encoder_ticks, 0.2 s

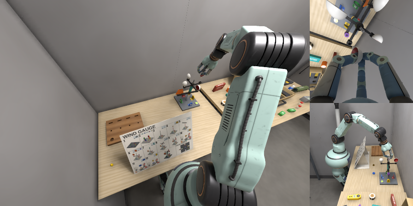R joints 33 34 74 17 50 -47, 582 -325 316, 36 -3 -93, 93 11 36, 1, tips 0 -10 146, 7 5 146, -6 4 146. Torso joints 305. Base. Camera 43 189 771, 60 -17 -78, -27 -96 0
2425,2429,2885,2241,2621,1510,1,0,-10,146,7,5,146,-6,4,146,305,0,0,2048

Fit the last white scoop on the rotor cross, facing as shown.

2435,2461,2874,2242,2600,1538,0,0,-2,143,-3,-2,140,3,-5,140,305,0,0,2048
